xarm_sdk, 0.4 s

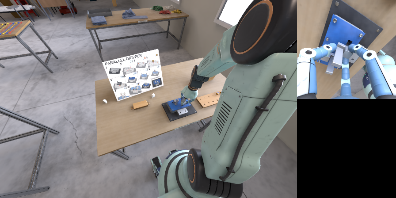R 327 -178 81, 1 2 -100, -100 3 -1, 28, tips 0 -34 147, 16 4 150, -15 5 150. Base. Camera 41 187 658, 55 -19 -81, -32 -95 0
arm.set_servo_cartesian([327.0, -178.1, 80.7, -179.7, 1.3, -91.7])
arm.set_gripper_position(165)
arm.move_thumb(0.0, -33.6, 146.5)
arm.move_index(15.8, 4.0, 149.9)
arm.move_middle(-14.6, 4.7, 150.1)
base.move(0.0, 0.0, 0.0)

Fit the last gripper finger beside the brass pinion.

arm.set_servo_cartesian([327.1, -178.2, 67.7, -179.6, 1.3, -91.7])
arm.set_gripper_position(78)
arm.move_thumb(0.0, -33.0, 146.3)
arm.move_index(-2.4, 1.5, 142.5)
arm.move_middle(2.9, 2.0, 142.6)
